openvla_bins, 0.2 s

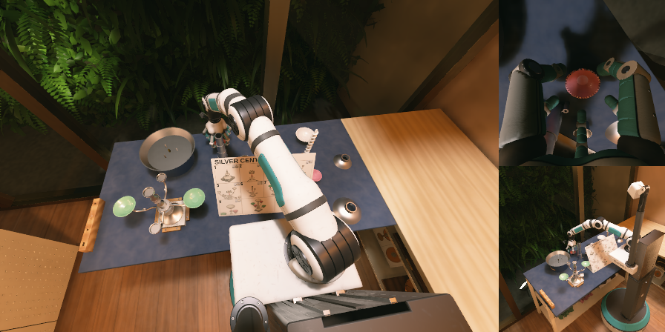R -168 -148 1061, -1 52 85, 100 4 -2, 85, tips 0 -50 146, 48 -16 147, 30 41 147, -30 41 146, -48 -16 146. Base. Camera 896, 0 -52 -85

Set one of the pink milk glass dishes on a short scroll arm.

130 131 134 128 128 128 137 128 128 128 128 128 128 128 128 128 128 128 128 128 128 128 128 128 128
